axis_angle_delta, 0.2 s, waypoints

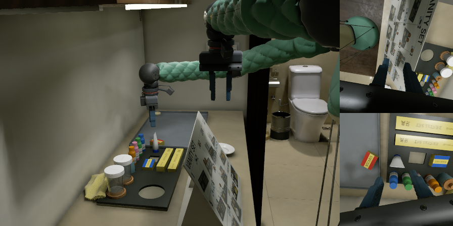R 771 -403 155, 0 0 -100, -8 100 0, 55. L 568 55 381, 0 0 -100, 97 -24 -1, 30. Base. Camera 740 921 620, -3 -95 -31, -100 5 -4

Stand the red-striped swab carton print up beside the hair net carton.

right position: -0.3 -1.9 0.4; rotation: 0.01 0.01 -1.00 9.0; gripper: 5.8
left position: 0.0 0.0 0.0; rotation: 0.15 -0.96 0.22 0.5
base: 0.0 0.0 0.0
